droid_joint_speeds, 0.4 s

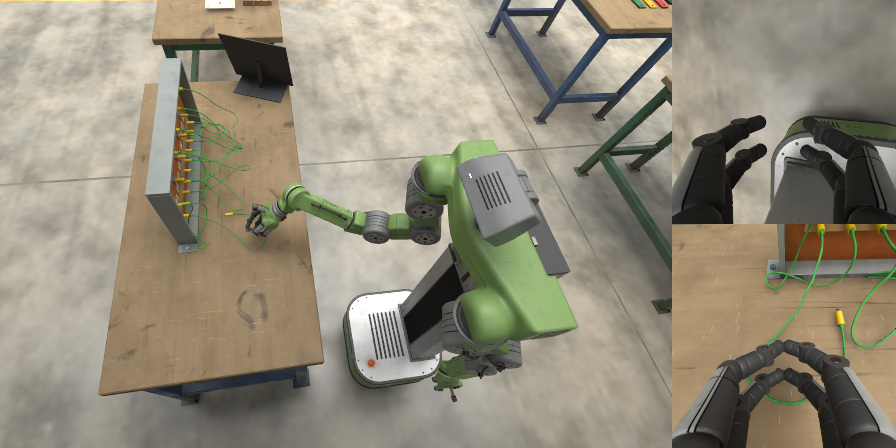R joints 18 -18 71 61 40 -89 98, 625 -318 903, 67 2 -74, 2 -100 0, 0, tips 18 -6 147, 18 6 147, -18 6 146, -18 -7 146. L joints -17 -54 36 22 2 -25 -153, -146 274 411, -27 11 -96, 96 1 -27, 40, tips 18 28 147, 18 -28 147, -18 -28 147, -18 28 147. Torso joints 642. Base. Camera 503 358 2112, -14 -48 -87, -99 14 8

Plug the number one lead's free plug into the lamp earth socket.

[0.00, -0.01, -0.13, -0.01, -0.06, 0.19, -0.11, 1.00, 0.000, 0.000, 0.000, 0.000, 0.000, 0.000, 0.000, 0.003, 0.001, 0.000, -0.003, 0.001, 0.00, 0.00, 0.00, 0.00, 0.00, 0.00, 0.00, 0.68, 0.000, 0.000, 0.000, 0.000, 0.000, 0.000, 0.000, 0.000, 0.000, 0.000, 0.000, 0.000, 0.000, 0.000, 0.000, 0.000]
